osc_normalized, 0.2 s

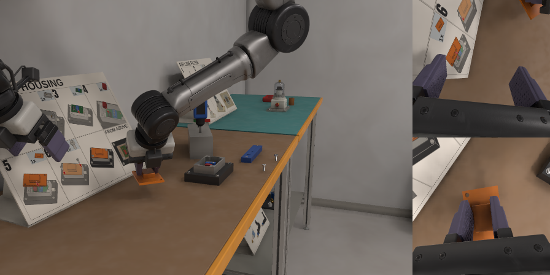R 215 -90 72, 61 9 -79, 14 -99 0, 27. L 105 116 157, 51 -35 -79, -57 -82 0, 94. Base. Camera -659 -42 347, 95 -21 -24, -21 -98 -1

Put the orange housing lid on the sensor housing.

[0.112, -0.197, 0.093, 0.000, -0.004, -0.211, 0.64, 0.000, 0.000, 0.000, 0.000, 0.000, 0.000, -1.00, 0.000, 0.000, 0.000]
